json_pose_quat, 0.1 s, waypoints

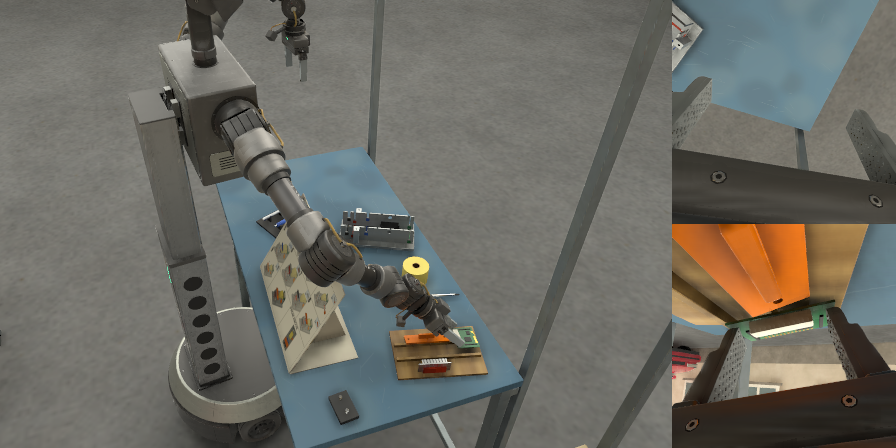R 483 -682 885, 61 -39 -69, 35 92 -21, 66. L 361 139 1333, 0 0 -100, 0 100 0, 110. Base. Camera -248 -1452 2124, 33 69 -64, 91 -42 0
{"right": {"position": [0.483, -0.682, 0.885], "rotation": [0.358, 0.126, 0.911, -0.163], "gripper": 0.066}, "left": {"position": [0.361, 0.139, 1.333], "rotation": [0.000, -0.001, 1.000, 0.000], "gripper": 0.110}, "base": [0.000, 0.000, 0.000]}

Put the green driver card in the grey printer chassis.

{"right": {"position": [0.482, -0.682, 0.886], "gripper": 0.035}, "left": {"position": [0.361, 0.140, 1.333]}}
